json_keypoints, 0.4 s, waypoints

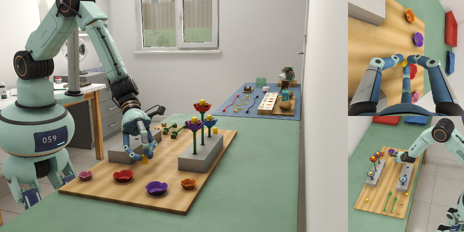R 641 -9 70, 70 -32 -64, -7 -92 38, 14, tips 0 -16 146, 10 6 143, -15 10 146. Base. Camera 1316 -598 406, -67 70 -25, 73 68 -3
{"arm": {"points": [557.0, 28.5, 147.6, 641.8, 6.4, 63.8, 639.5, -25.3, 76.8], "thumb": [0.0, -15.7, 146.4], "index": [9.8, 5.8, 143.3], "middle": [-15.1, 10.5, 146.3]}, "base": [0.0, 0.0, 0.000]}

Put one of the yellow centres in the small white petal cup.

{"arm": {"points": [470.5, 120.7, 203.4, 556.8, 111.7, 119.9, 559.2, 92.5, 126.9], "thumb": [0.0, -10.6, 144.3], "index": [9.5, 5.7, 143.2], "middle": [-10.3, 3.1, 143.5]}}
